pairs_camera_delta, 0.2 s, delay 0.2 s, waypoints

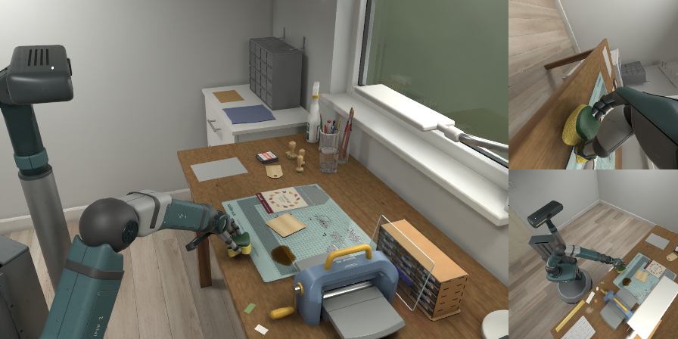R -54 216 1292, 51 69 51, -16 -50 85, 58, tips 15 9 124, 21 83 125, 4 81 125. Camera 851, -1 -88 -47

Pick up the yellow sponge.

position x=+38 y=-9 z=-13 rotation rx=+0.0 ry=+3.1 rz=+1.7 grip=-15 thumb thumb_x=+0 thumb_y=+7 thumb_z=+0 index index_x=+0 index_y=-5 index_z=+0 middle middle_x=+0 middle_y=-2 middle_z=+0
